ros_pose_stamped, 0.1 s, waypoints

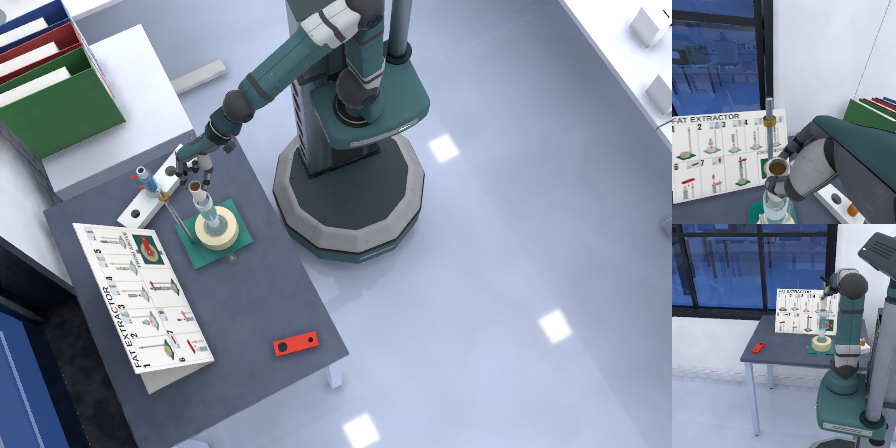R 207 -491 342, 55 -28 -79, -45 -89 0, 15, tips 15 25 124, 15 66 125, 7 45 63. Base. Camera 967 -401 1959, -31 11 -94, 37 93 -1
pose: {position: {x: 0.2072, y: -0.4910, z: 0.3422}, orientation: {x: 0.920, y: -0.216, z: 0.317, w: 0.076}}
gripper: {position: 0.0151}
thumb: {thumb_x: 0.0151, thumb_y: 0.0250, thumb_z: 0.1244}
index: {index_x: 0.0152, index_y: 0.0657, index_z: 0.1254}
middle: {middle_x: 0.0068, middle_y: 0.0445, middle_z: 0.0626}
base: {forward: 0.0000, left: 0.0000, turn_left: 0.000}

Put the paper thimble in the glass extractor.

pose: {position: {x: 0.2087, y: -0.4904, z: 0.3420}, orientation: {x: 0.920, y: -0.218, z: 0.316, w: 0.077}}
gripper: {position: 0.0009}
thumb: {thumb_x: 0.0155, thumb_y: 0.0353, thumb_z: 0.1224}
index: {index_x: 0.0166, index_y: 0.0555, index_z: 0.1232}
middle: {middle_x: 0.0069, middle_y: 0.0446, middle_z: 0.0625}
base: {forward: -0.0004, left: 0.0000, turn_left: -0.001}
